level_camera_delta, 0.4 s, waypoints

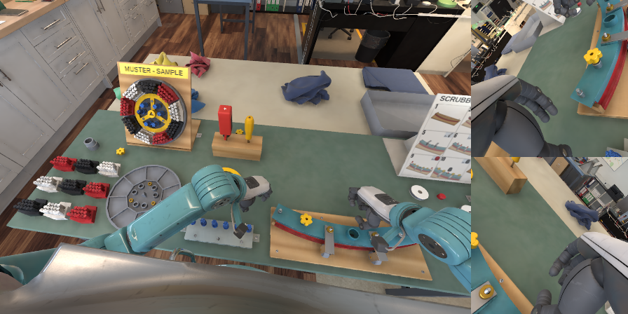R 324 521 182, 0 100 0, -4 0 100, 13, tips 17 27 106, 17 67 108, 7 44 74. L 54 530 216, 2 100 -1, -78 1 -62, 44, tips 15 -17 124, 24 -76 125, 6 -76 125. Base. Camera 650, 0 82 58, 100 0 0

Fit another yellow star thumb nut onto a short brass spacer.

R500500500500500500501t500500500i500500500m500500499 L374508534496447501501t500500500i500500500m500500500 B500500500
